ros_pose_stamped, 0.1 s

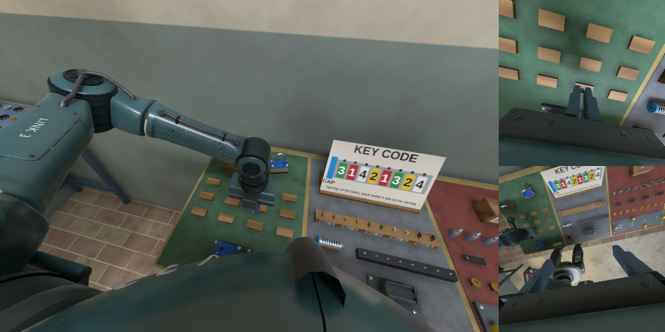R 336 -245 1371, 0 0 -100, 0 -100 0, 110. L 379 77 916, 1 0 -100, -1 -100 0, 8. Base. Head 14 48. Camera 106 19 1404, 65 16 -74, 24 -97 0
right_pose: {position: {x: 0.3363, y: -0.2451, z: 1.3713}, orientation: {x: -1.000, y: 0.000, z: 0.000, w: 0.001}}
right_gripper: {position: 0.1100}
left_pose: {position: {x: 0.3786, y: 0.0767, z: 0.9165}, orientation: {x: 1.000, y: -0.003, z: 0.006, w: 0.002}}
left_gripper: {position: 0.0082}
base: {forward: 0.0000, left: 0.0000, turn_left: 0.000}
head: {pan: 0.246, tilt: 0.837}

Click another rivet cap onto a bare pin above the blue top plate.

right_pose: {position: {x: 0.3363, y: -0.2451, z: 1.3712}, orientation: {x: -1.000, y: 0.000, z: 0.000, w: 0.000}}
left_pose: {position: {x: 0.3345, y: 0.1015, z: 0.9266}, orientation: {x: 1.000, y: -0.003, z: 0.004, w: 0.001}}
left_gripper: {position: 0.0002}
base: {forward: -0.0001, left: 0.0000, turn_left: 0.000}
head: {pan: 0.245, tilt: 0.836}
